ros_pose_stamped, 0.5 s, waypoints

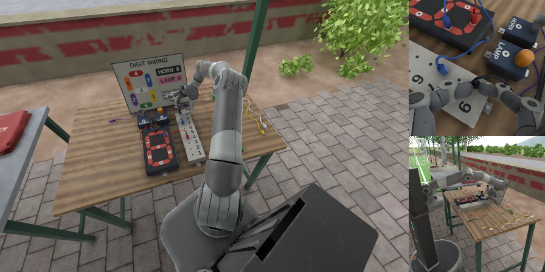R 632 -237 878, -2 70 -71, 100 5 3, 7, tips 0 -18 157, 30 127 155, 0 12 160, -30 126 155. Base. Head -41 53. Camera -3 108 1560, 46 -39 -80, -65 -76 0
pose: {position: {x: 0.6318, y: -0.2371, z: 0.8775}, orientation: {x: -0.632, y: -0.675, z: -0.272, w: 0.266}}
gripper: {position: 0.0070}
thumb: {thumb_x: 0.0000, thumb_y: -0.0180, thumb_z: 0.1570}
index: {index_x: 0.0303, index_y: 0.1268, index_z: 0.1549}
middle: {middle_x: 0.0000, middle_y: 0.0123, middle_z: 0.1596}
ring: {ring_x: -0.0303, ring_y: 0.1262, ring_z: 0.1554}
base: {forward: 0.0000, left: 0.0000, turn_left: 0.000}
head: {pan: -0.707, tilt: 0.923}

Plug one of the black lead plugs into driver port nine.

pose: {position: {x: 0.6314, y: -0.2349, z: 0.8585}, orientation: {x: -0.633, y: -0.674, z: -0.272, w: 0.266}}
gripper: {position: 0.0000}
thumb: {thumb_x: 0.0000, thumb_y: 0.0050, thumb_z: 0.1418}
index: {index_x: 0.0303, index_y: 0.1266, index_z: 0.1550}
middle: {middle_x: 0.0000, middle_y: -0.0233, middle_z: 0.1320}
ring: {ring_x: -0.0303, ring_y: 0.1261, ring_z: 0.1553}
base: {forward: -0.0006, left: 0.0000, turn_left: 0.000}
head: {pan: -0.699, tilt: 0.923}
